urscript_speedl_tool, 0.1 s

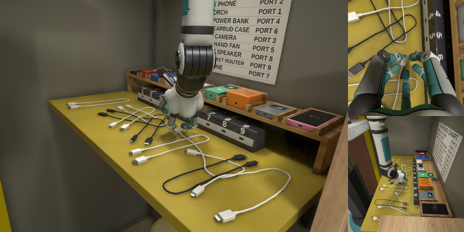R 27 250 675, -8 77 63, 98 19 -10, 33, tips 0 -25 147, 23 -7 147, 14 20 147, -14 20 147, -23 -8 147. Base. Camera 300, 2 34 94, 100 -5 0

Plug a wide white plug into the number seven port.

speedl(in_tool([0.000, 0.000, 0.000, 0.03, -0.01, -0.03]), a=5)
rq_move(202)
set_thumb([0.000, 0.000, 0.000])
set_index([0.000, 0.000, 0.000])
set_middle([0.000, 0.000, 0.000])
set_ring([0.000, 0.000, 0.000])
set_little([0.000, 0.000, 0.000])
set_base([0.000, 0.000, 0.00])
